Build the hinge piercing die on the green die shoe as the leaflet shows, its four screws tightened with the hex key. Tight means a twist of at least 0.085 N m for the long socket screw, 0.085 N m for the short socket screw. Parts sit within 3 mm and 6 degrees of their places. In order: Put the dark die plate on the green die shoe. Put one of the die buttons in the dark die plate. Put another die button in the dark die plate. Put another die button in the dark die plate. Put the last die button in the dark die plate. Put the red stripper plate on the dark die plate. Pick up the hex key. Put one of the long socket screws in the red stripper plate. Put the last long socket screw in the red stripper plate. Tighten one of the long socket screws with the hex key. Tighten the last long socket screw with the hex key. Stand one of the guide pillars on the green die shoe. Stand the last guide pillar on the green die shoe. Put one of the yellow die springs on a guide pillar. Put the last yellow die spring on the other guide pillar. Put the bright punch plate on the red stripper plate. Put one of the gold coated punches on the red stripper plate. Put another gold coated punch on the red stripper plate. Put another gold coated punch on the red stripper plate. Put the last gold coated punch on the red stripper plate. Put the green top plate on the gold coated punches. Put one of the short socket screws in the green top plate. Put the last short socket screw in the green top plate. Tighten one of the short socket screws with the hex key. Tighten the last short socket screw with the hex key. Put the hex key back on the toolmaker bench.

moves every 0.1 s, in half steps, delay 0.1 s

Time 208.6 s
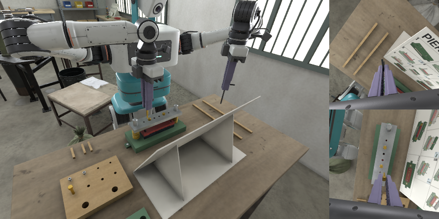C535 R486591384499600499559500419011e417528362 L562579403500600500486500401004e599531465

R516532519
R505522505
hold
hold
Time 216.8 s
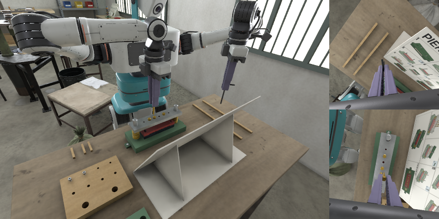C535 R491591389499600499559500419011e422526362 L562579403500600500486500401004e599532465

R518534521
R505524505
R500508500
hold
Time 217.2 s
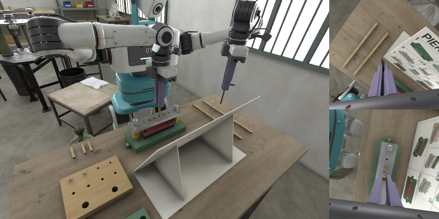C535 R497597395500600500559500419011e430527362 L562579403500600500486500401004e599532465

R500500500
hold
R500504500
R500510500
R500514500
R500514500
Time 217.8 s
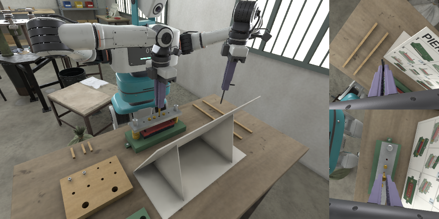C535 R497598396500600500559500419011e430527362 L562579403500600500486500401004e599532465

R500508500
hold
R500500500
hold
R500504500
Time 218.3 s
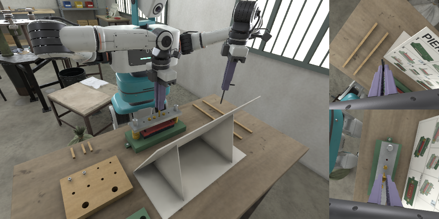C535 R497599395500600500559500419011e430528362 L562579403500600500486500401004e599532465

R500524500
R500544500
R500548500
R500542500e503514495
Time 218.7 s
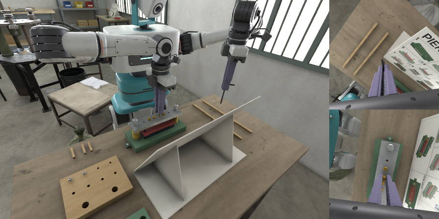C535 R497605395500600500559500419011e431531361 L562579403500600500486500401004e599532465

R500524500
R500508500
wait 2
R500502500500500500518
hold
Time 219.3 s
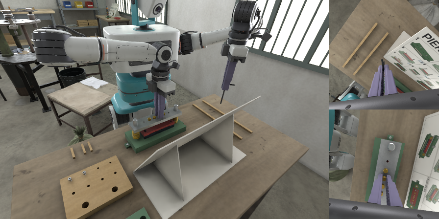C535 R497610395500600500559500419011e431532361 L562579403500600500486500401004e599532465

hold
hold
hold
hold
R500486498500506500500
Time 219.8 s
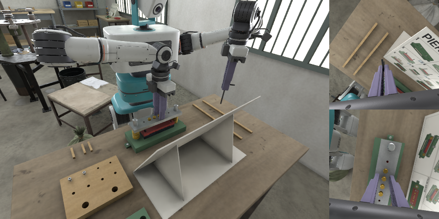C535 R497610395500600500559500419029e431533361 L562579403500600500486500401004e599532465

R497462494500514500500
R487448474498532502500
R471448440496558503500
R453458413494576503500
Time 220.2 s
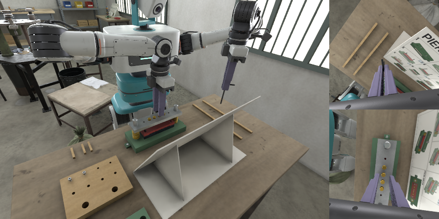C535 R496605394500600499553500415029e429529361 L562579403500600500486500401004e599532465

R438472398495584505500e424484508
R429482393493586505500e420490509
R427484392491586504500e427496510
R429486391488586502500e437500512
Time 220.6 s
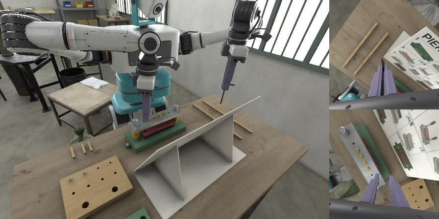C535 R485597375496600497497497400029e412526363 L562579403500600499486500401004e599532465

R430486389488588502500e451502511
R440486383488588502500e469500508
R453488379486588503500e493498503
R466494374484590501500e516498497
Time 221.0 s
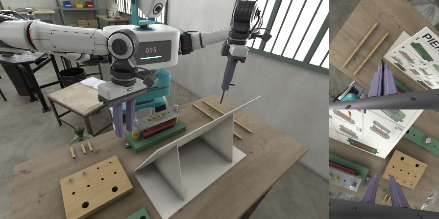C535 R469593347491599494430490430029e401526365 L562579403500600499486499401004e599531465

R482500371482590499500
R494508371482586499500
R504520371482584499500
R511538376481584497500
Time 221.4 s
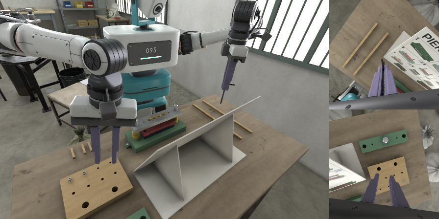C535 R464593320486599491401486491029e408527363 L562579403500600499486500401004e599532465

R515558385479584498500
R515576404477582498500 L500500500500500502500
R515592428477578496500
R512590455479566496500
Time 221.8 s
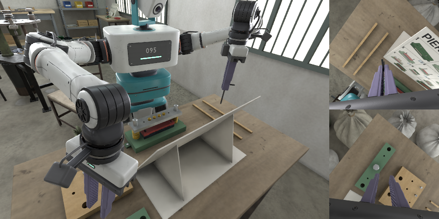C535 R465605295481598489416490554029e428537359 L562579403500600500486500401004e599532465

R510574478483550497500
R509548492489530498500
R504522497
hold
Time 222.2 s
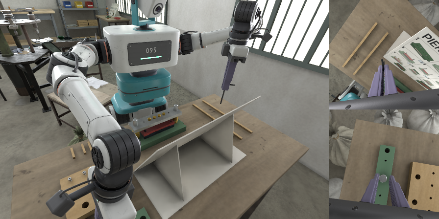C535 R467619289479597486442499582029e436547358 L562579403500600500486500401004e599532465

hold
R502500502500500500500
hold
hold
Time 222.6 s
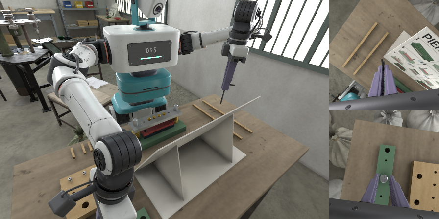C535 R467621289478597486445500583029e436547358 L562579403500600500486500401004e599532465

R500500500
R500500500500500500540
R500500500500500500540
R500500500500500500540
R500500500500500500537
hold
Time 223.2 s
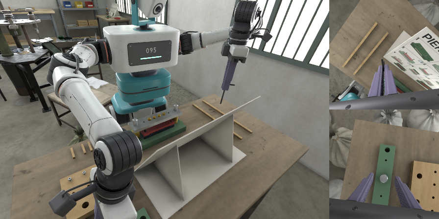C535 R467621289479597486444500583061e436547358 L562579403500600500486500401004e599532465

hold
R500502500
R500518498
R500534498
R500544500
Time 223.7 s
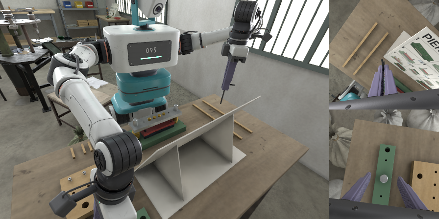C535 R467622289479597486445500583076e436548358 L562579403500600500486500401004e599532465

R500544500
R500540500
R500532500
R500518500
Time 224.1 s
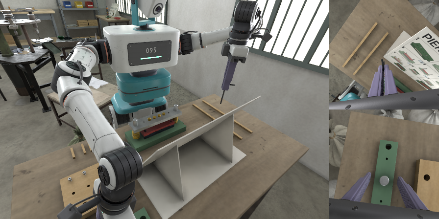C535 R467631289478597486445500583076e437553358 L562579403500600500486500401004e599532465

hold
R500500500
hold
R500500500500500500460
R500500500500500500460
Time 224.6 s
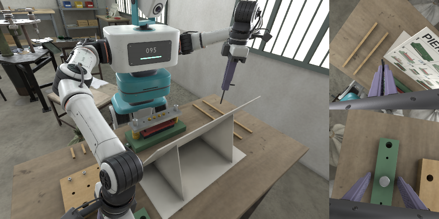C535 R467634289478597486444500583076e437554358 L562579403500600500486500401004e599532465

R500500500500500500460
hold
R500500500500500500460
R500500500500500500490
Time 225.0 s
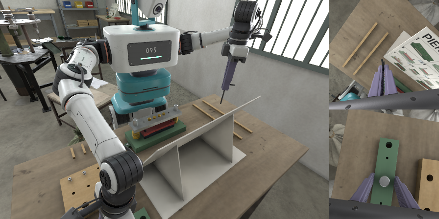C535 R467634289478597486444500583056e437554358 L562579403500600500486500401004e599532465

R500496500500500500490
R498474500500500500490
R495444505
R486408515
R480378532e438416503
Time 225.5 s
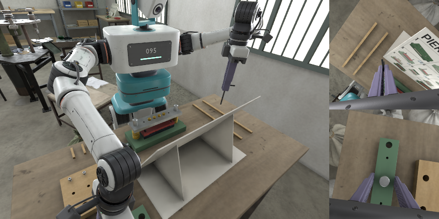C535 R466629290478597486444499583056e435552357 L562579402499600500486500401004e599532465

R469388551e421414511
R461408564e413426516
R457428575500500500500e410442521
R456436581e413452524
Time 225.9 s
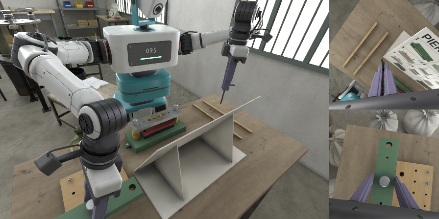C535 R460611299478597486444500583056e419535359 L562579403499600500486500401004e599532465

R460444589e418460530
R462452592e424470530
R467460596e433478531
R476464600e443482531
